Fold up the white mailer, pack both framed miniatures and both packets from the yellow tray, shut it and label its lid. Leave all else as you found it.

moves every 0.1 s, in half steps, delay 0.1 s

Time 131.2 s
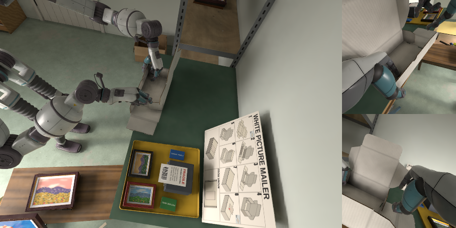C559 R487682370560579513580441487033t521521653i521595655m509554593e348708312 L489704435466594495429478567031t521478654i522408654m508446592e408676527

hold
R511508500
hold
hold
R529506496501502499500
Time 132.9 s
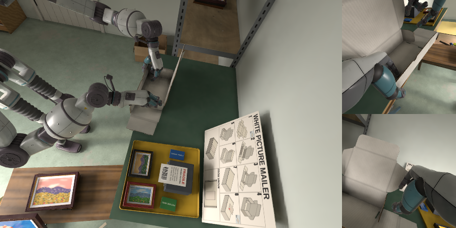C559 R497681368558579519581444483033t521521653i521595655m509554593e355706311 L489704435466594495429478567031t521478654i522408654m508446592e408676527

R437510509514472525500
R446510509514470525500i500499500 Li495465497
R449510509516470523500
R451514509516470523500
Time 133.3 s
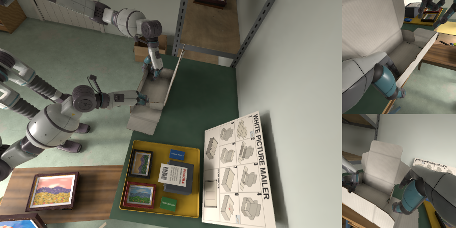C559 R481682370541584535591458495033t521521653i522595655m509554593e350698295 L489704435466594495429478567031t521478654i522408654m508446592e408676527

R457526509517472522500
R484552509519482515500
R512576508520496507500
R538578500515502502500
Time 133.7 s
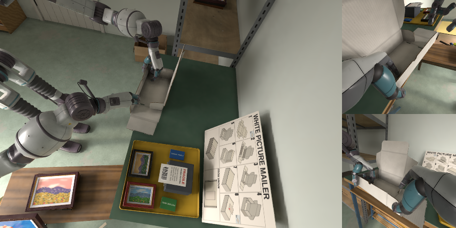C559 R471686372524583550595469507033t521521653i522594655m509554593e345692285 L489704435466594495429478567031t521478654i522408654m508446592e408676527

R551560491510506499500
R564534487506510500500
R566520489503512500500
R547508492500508500500 Li495465498
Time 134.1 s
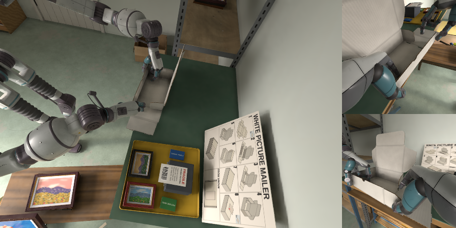C559 R479697371525579556595469501033t521521653i522594655m509554593e344696290 L489704435466594495429478567031t521478654i522408653m508446592e408676527

R524506497
R510506499
Rt500502500
hold
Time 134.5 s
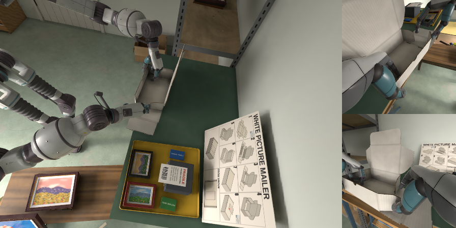C559 R484697370527579555595469497034t522520653i522594655m509554593e347697293 L489704435466594495429478567031t521478654i522408654m508446592e408676527

hold
R529504514498510507500t500503500
R550502531497520511500t499503500
R555504548498522513500
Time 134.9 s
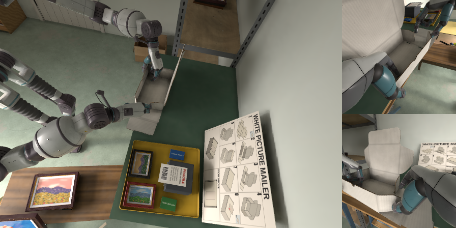C559 R487697372528580553595471493033t521521653i522594655m509554593e349698295 L489704435466594495429477566031t521478654i522407654m508446592e408676527

R546508556500522511500
R534510561501520510500 Li495466498
R528510564501518510500t502501500
R524510568500516508500
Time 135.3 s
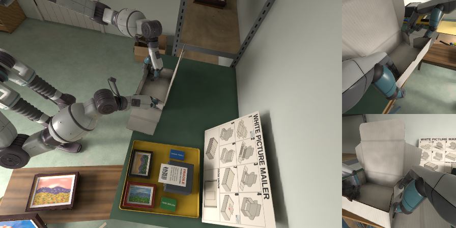C559 R494697382529582550595478480032t520522653i522594655m509554593e358705312 L489704435466594495429477567031t521478654i522408654m508446592e408676527

R520510560500514508500i500501500e527516565
R509508516t503499500
R502506463500500500500
R495504429500494497500 Li495465498
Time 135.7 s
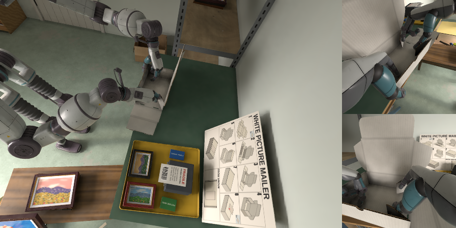C559 R496697389530583548594482473031t522523653i522595655m509554593e363708323 L489704435466594495429478567031t521478654i522408654m508446592e408676527

R492504423499492496500t500498500
R498504450
R505506482t499499500
hold
